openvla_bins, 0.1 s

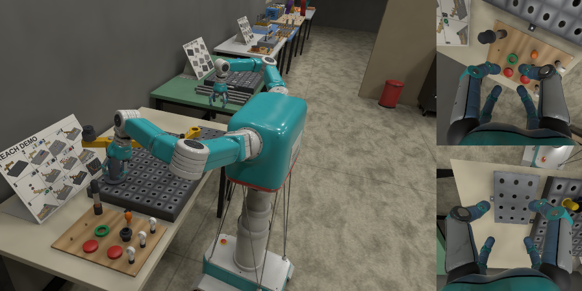R 3 -241 1784, -8 86 50, -85 20 -49, 80, tips 0 -47 123, 47 0 123, 0 47 123, -47 0 123. L -368 91 1113, -35 81 46, 63 -16 76, 42, tips 0 28 123, 27 0 123, 0 -27 123, -28 0 123. Base. Camera 868, 7 -86 -50

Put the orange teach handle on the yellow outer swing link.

128 128 128 128 128 128 162 128 128 128 128 128 128 128 128 128 128 128 128 128 137 132 133 118 118 86 128 128 128 128 128 128 128 128 128 128 128 128 128 128 128
